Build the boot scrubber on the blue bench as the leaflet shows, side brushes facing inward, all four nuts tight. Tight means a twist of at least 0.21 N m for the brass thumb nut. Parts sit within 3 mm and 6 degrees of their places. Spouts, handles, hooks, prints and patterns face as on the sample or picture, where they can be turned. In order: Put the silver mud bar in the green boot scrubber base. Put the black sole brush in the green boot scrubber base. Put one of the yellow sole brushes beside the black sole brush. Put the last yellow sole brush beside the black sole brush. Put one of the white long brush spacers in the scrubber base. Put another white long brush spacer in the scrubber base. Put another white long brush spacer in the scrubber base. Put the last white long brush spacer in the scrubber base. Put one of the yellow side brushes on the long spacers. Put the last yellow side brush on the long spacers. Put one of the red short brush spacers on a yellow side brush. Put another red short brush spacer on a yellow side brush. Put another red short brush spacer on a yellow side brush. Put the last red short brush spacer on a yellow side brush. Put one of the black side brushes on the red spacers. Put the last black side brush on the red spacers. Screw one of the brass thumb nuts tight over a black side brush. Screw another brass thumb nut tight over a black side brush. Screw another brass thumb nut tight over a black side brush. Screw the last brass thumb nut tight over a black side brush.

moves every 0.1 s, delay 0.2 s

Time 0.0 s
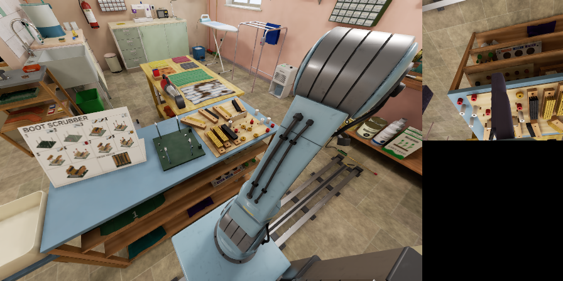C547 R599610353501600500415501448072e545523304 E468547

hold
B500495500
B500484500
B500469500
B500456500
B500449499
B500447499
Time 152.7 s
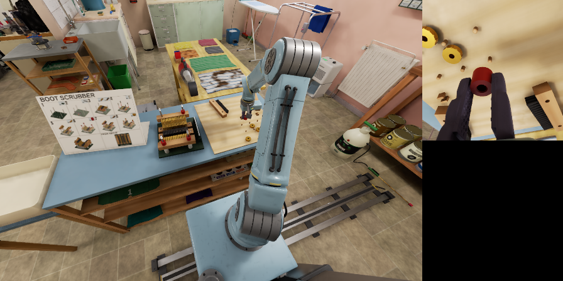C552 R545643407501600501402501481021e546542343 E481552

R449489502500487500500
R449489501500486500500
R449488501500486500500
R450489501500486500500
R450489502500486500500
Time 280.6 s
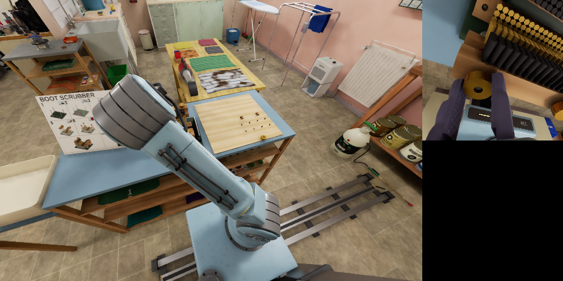C552 R444632367501600500560500580029e470543300 E481552

R502500496500546500500e474520478
R501500498500531500500e471526479
R500500499501517500500
hold
hold
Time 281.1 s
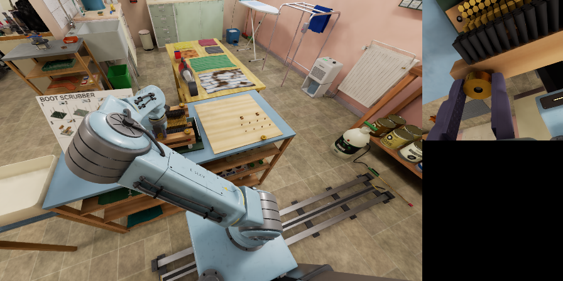C552 R446633364500600499600500502029e459552289 E481552

R500500502500500500510
hold
hold
hold
R500501500500497500500
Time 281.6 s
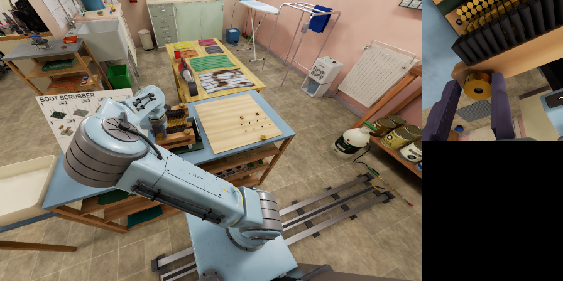C552 R446632364499600499600501499039e457553288 E481552

R502501501501488500500
R503501503501475500500
R501500506501461500500
R498500508500449500500
R495500507500444500500
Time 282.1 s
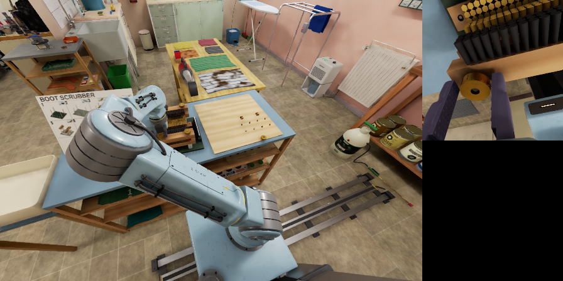C552 R447633365500600501596500526039e459551290 E481552

R494500506500445500500
R492499504500445500500
R491500503500444500500
R491500501500444500500
R491500499500444500500
